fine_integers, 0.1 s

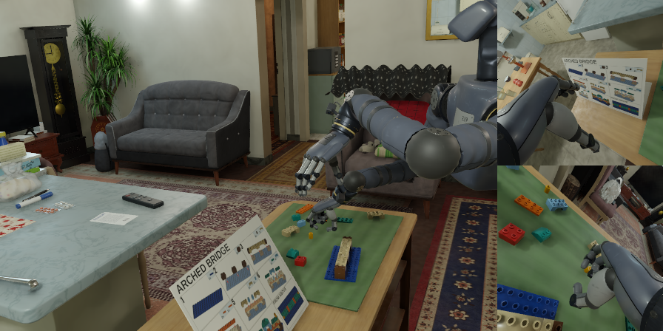R 490 -274 68, 3 -1 -100, 92 -39 3, 17, tips 16 25 108, 17 69 109, 7 44 72, -10 40 64, -21 39 58. L 532 162 395, 0 0 -100, -91 -42 0, 96, tips 15 12 123, 21 -106 124, 4 -106 125, -13 -107 122, -28 -104 102. Base. Camera 628 1285 792, 7 -96 -29, -100 -5 -6
48991,-27351,6772,26041,17156,259,1678,1574,2472,10819,1683,6905,10860,660,4394,7152,-1000,4023,6370,-2122,3921,5778,53153,16173,39505,26490,-16857,41,9600,1507,1200,12309,2110,-10568,12423,399,-10621,12529,-1254,-10690,12154,-2813,-10439,10221,0,0,0

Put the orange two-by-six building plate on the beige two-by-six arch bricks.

49689,-33487,6206,26430,16598,153,2937,1592,1608,10667,1639,7767,10741,658,4381,7469,-1005,4051,6652,-2100,3925,5929,53186,16170,39497,26498,-16859,11,9600,1504,1196,12309,2111,-10564,12424,399,-10617,12530,-1256,-10692,12153,-2814,-10436,10223,-12,0,-2
